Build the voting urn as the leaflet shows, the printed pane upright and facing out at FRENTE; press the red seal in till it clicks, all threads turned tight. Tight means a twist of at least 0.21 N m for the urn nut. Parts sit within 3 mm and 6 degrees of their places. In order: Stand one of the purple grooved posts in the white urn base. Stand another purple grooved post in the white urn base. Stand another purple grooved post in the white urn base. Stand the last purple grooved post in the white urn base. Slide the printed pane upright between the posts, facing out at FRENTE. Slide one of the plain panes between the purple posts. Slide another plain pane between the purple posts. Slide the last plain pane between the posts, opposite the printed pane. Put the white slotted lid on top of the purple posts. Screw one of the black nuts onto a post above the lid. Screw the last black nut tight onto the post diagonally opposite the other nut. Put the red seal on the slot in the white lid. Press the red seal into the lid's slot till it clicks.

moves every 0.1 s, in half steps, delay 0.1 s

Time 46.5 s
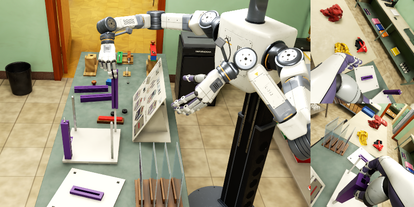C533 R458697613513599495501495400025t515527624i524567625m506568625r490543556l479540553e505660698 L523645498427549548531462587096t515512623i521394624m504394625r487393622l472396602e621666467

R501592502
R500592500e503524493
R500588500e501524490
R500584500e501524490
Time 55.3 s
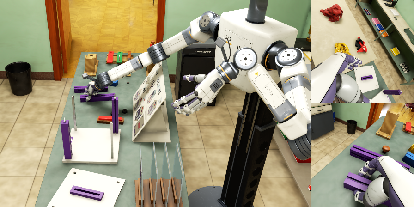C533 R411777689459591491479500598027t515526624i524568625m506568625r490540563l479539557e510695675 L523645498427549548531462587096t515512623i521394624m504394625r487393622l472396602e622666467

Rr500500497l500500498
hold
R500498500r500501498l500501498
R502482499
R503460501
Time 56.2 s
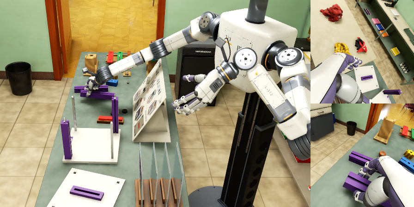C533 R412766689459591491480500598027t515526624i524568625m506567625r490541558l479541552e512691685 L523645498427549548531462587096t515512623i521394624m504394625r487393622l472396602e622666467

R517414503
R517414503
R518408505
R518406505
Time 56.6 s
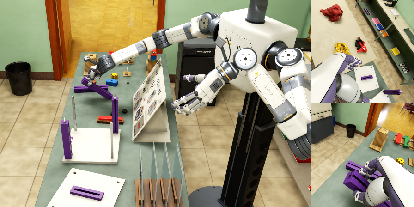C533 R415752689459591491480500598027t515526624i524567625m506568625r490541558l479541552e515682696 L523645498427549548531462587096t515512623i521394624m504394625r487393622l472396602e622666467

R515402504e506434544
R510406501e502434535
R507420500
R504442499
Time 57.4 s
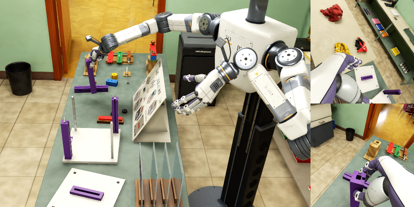C533 R419724690459591491479500598027t515526624i523567625m506568625r490542557l479541552e517665707 L523645498427549548531462587096t515512623i521394624m504394625r487393622l472396602e622666467

R499498481499492503500t501512497i500495499m500494498
R499498460498482504500t501517495i500492498m500492497
R498500429497470507500r500501499l500501499
R497500406497462509500t501517495i499492498m500491497
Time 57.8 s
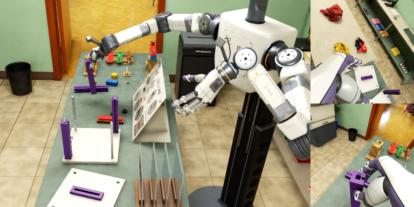C533 R419724687458590488475501597026t516527624i523567625m506567625r490542557l479541552e517665707 L523645498427549547531462587096t515512623i521394624m504394625r487393622l472396602e622666467

R497500387495454511500
R497498380495450511500
R498494379493446512500
R501490379492444510500
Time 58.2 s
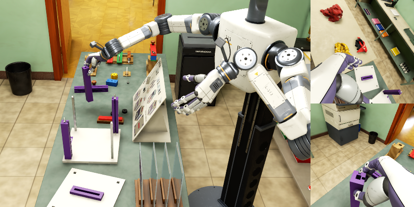C533 R418724666458587474448500586025t515527624i523567625m507567625r490543556l478542551e517668706 L523645498427549547531462587096t515512623i521394624m504394625r487393622l472396602e622666467

R505484379491442508500e493504493
R508478382491444508500e489502491
R510472382490442507500
R515468386491442504500
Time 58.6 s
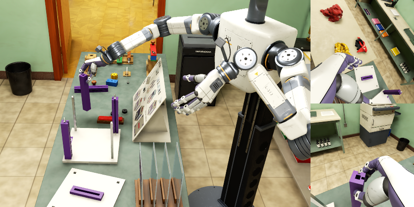C533 R419721642466583455420500560025t515527624i523567625m507567625r490543556l478542551e516670704 L523645498427549547531462587096t515512623i521394624m504394625r487393622l472396602e621666467

R522458389492442503500
R528450390494440502500
R534440396497442502500
R539434404500446500500
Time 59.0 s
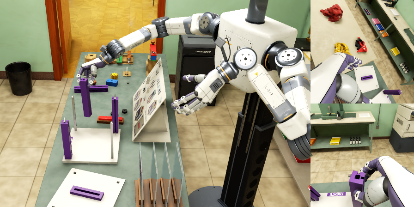C533 R424714620485580442403500526025t515527624i523567625m507567625r490543556l478542551e513670702 L523645498427549547531462587096t515512623i521394624m504394625r487393622l472396602e621666466

R549426415502452499500
R555422420502456499500
R564418426503462501500
R567416431504472499500
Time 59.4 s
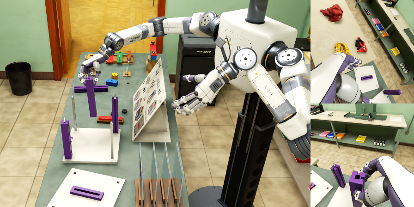C533 R433700602504580440400500493025t515527624i523567625m507567625r490543556l478542551e508668698 L523645498427549547531462587096t515512623i521394624m504394625r487393622l472396602e621666466

R571418433506484501500
R572424431506494501500e470496462
R571434419506508501500e461508442
R565446411508520502500e452520417
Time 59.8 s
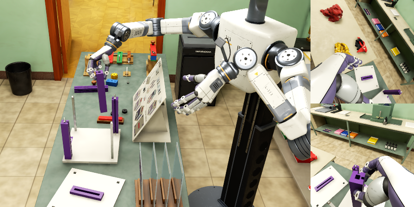C533 R447685589511582444402500479025t515527624i523567625m507567625r490543556l478542551e504667693 L523645498427549547531462587096t515512623i521394624m504394625r487393622l472396602e621666467

R556468400507530507500
R543484402508534512500
R528506426504528509500
R516518458502518506500
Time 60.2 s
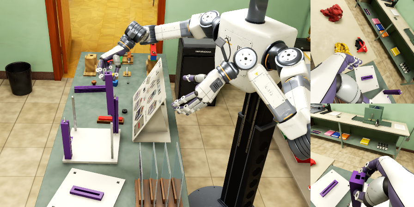C533 R458678571499585448400496496025t515527624i523567625m507567625r490543556l478542551e494672673 L523645498427549547531462587096t515512623i521394624m504394625r487393622l472396602e621666467

R506518487
R503508501
hold
hold
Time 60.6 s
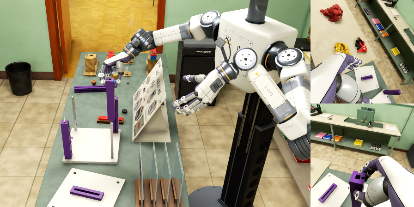C533 R460680566492586449400494504025t515527624i523567625m507567625r490543556l478542551e493675666 L523645498427549548531462587096t515512623i521394624m504394625r487393622l472396602e621666467

hold
hold
Rt502517495r500500499l501499501
hold
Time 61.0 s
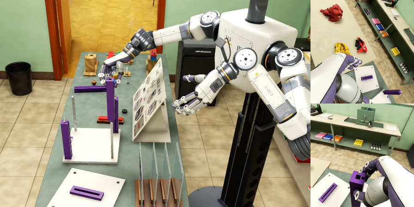C533 R460680565492586449400494504025t515527624i523567625m507567625r490543556l478542551e493675666 L523645497427549548531462587096t515512623i521394624m504394625r487393622l472396602e622666467

hold
Rl501499501
hold
Rl501499501
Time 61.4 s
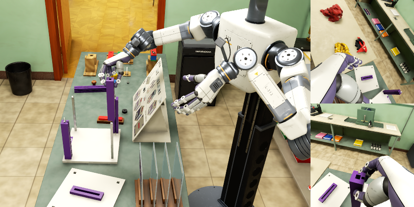C533 R460680566492586449400494504025t516527624i523567625m507567625r490543556l479541552e493675666 L523645498427549548531462587096t515512623i521394624m504394625r487393622l472396602e622666467

hold
hold
hold
R502500499
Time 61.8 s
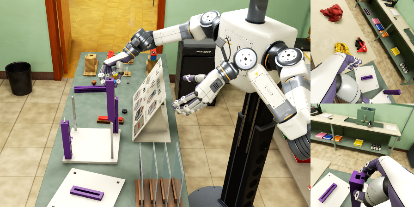C533 R460680566492586449400494504025t516527624i523567625m507567625r490543556l479540552e493675666 L523645498427549548531462587096t515512623i521394624m504394625r487393622l472396602e622666467

R501502497498500501500
hold
R502502499498500501500
R502502499498500501500
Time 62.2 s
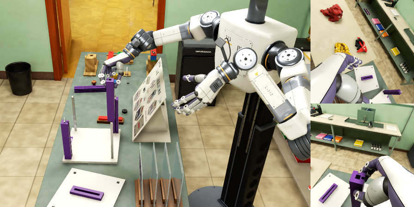C533 R460681565492585448400493504025t516527624i523567625m507567625r490543556l479540552e493676666 L523645498427549548531462587096t515512623i521394624m504394625r487393622l472396602e621666467

R502502499497500499500
R502502499497500499500
R502502499
R502502499498500501500
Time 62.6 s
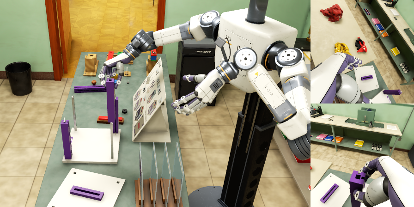C533 R460681565492584447400493504025t516527624i523567625m507567625r490543556l479540552e494676666 L523645498427549548531462587096t515512623i521394624m504394625r487393622l472396602e621666467

hold
R500498500
hold
hold
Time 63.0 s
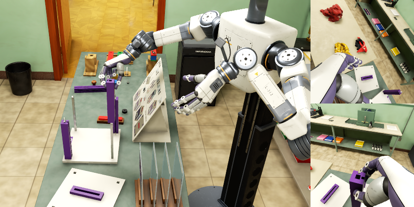C533 R460682565492584446400493504025t516527624i523567625m507567625r490543556l479540552e494677666 L523645498427549548531462587096t515512623i521394624m504394625r487393622l472396602e621666467

hold
R500502500497500499500
R503506501496500501500
R503508501
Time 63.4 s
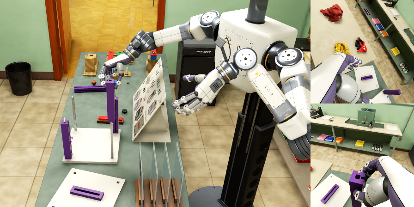C533 R460682565492584446400493504025t516527624i523567625m507567625r490543556l479540552e494677666 L523645498427549548531462587096t515512623i521394624m504394625r487393622l472396602e621666467

R501508502
R500510500
R500512500
R500514500
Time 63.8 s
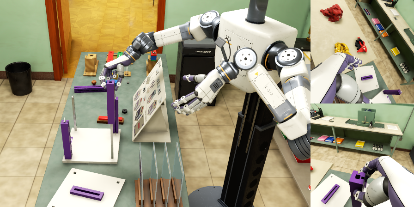C533 R460684565492583445400493504025t516527624i523567625m507567625r490543556l479540552e495678668 L523645498427549548531462587096t515512623i521394624m504394625r487393622l472396602e621666467

R501514502497500499500
R501510502
R501504502
hold
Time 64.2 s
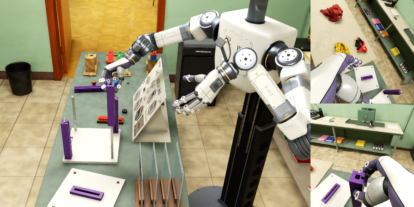C533 R460686565492582444400493505025t516527624i523567625m507567625r490543556l479540552e496679669 L523645498427549548531462587096t515512623i521394624m504394625r487393622l472396602e621666467

hold
R501512502
R499528503498500501500e507504514
R501550504
R499562506497500499500
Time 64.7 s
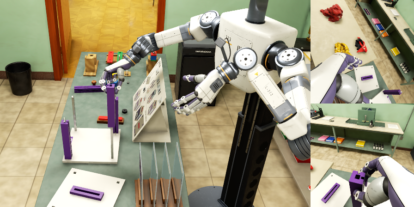C533 R460688565492582444400493504025t516527624i523567625m507567625r490543556l479540552e497680670 L523645498427549548531462587096t515512623i521394624m504394625r487393622l472396602e622666467

R499576503497500499500
R500584500
R502588499
R502588499e522526507
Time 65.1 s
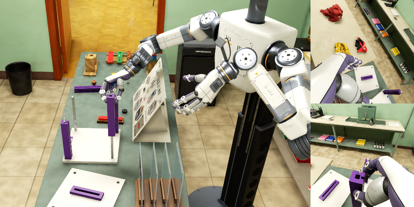C533 R460702566492581442400493505025t516527624i523567625m507567625r490543556l479540552e501684673 L523645498427549548531462587096t515512623i521394624m504394625r487393622l472396602e621666467

R500586500
R501588502
R501582502
R500574500
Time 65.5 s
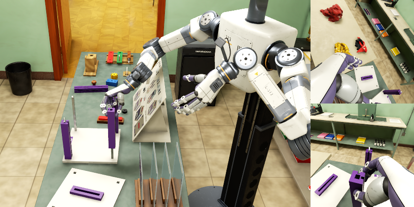C533 R460719566492581442400493504025t516527624i523567625m507567625r490543556l479540552e505690674 L523645498427549548531462587096t515512623i521394624m504394625r487393622l472396602e622666467

R500558500
R500544500
R500530500
R500522500e502502499
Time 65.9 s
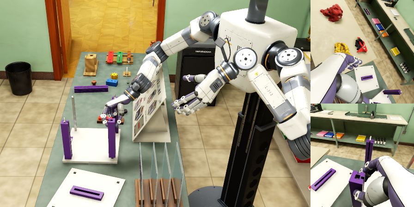C533 R460732566492581442400493505025t516527624i523567625m507567625r490543556l479540552e509695674 L523645498427549548531462587096t515512623i521394624m504394625r487393622l472396602e622666467

R500512500
R498504501
hold
hold
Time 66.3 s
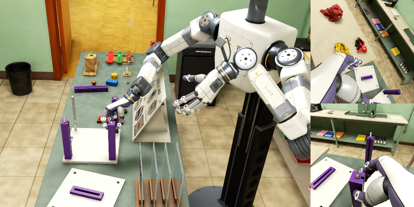C533 R460735565492581442400493505025t516527624i523567625m507567625r490543556l479540552e509695673 L523645498427549548531462587096t515512623i521394624m504394625r487393622l472396602e622666467

R500500500t501509498i500496499m500495499l500499501
Rt499500500i500499500m500499500l500500501
Rt500498500i500502500m500502500l500501500
Rt500496500i500504500m500504500l500501500
Rt500493500i500509500m500509500r500499502l500500501
Rt500493500i500507500r500497503
Rt500495500m500504500r500498506l501498503
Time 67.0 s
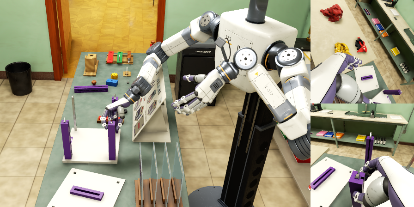C533 R460735565492581442400493505034t516522624i524571625m507572626r490543556l478540553e509695673 L523645498427549548531462587096t515512623i521394624m504394625r487393622l472396602e622666467

Rr500499504l501498503
Rr500500503
Rr500500502l500500502
Rr500500502
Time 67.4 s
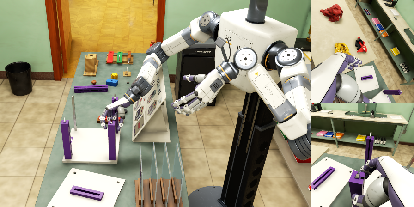C533 R460735565492581442400493505043t515518624i524575625m507576626r490540562l479538556e509695673 L523645498427549548531462587096t515512623i521394624m504394625r487393622l472396602e622666467

Rr500500502
Rr500500502l500500501
Rr500500502l500500501
Rr500500502
R500498500t500501500m499499499l500501501 L502500499
R500482500t500507499i500498500m499496499 L512504489506502501500
R499460503t500501500i500501500m500499500 L525512476511504502500
R494432509501504502500t500508499i500496500m500496499r500500499l501500500 L543520457521506503500
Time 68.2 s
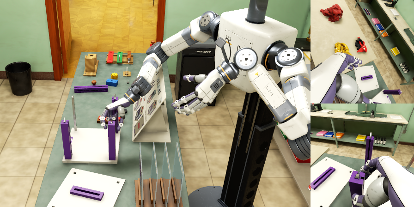C533 R460734566492581442400493505041t515519624i524575625m506575625r490540566l478539559e509695673 L524645497427548548531461587096t515512623i521394624m504394625r487393622l472396602e623666467

R487418521501512502500t499498500i500500501m500501500r499500500l501500501 L559524444528508503500
R472430548502530506500e490480514 L570526432532508505500
R457454572501544509500i500501500m500502501r500500501e498488518 L574526431532510505500e630494526
R447476590501554509500e505496518 L575526433527508504500e604514534
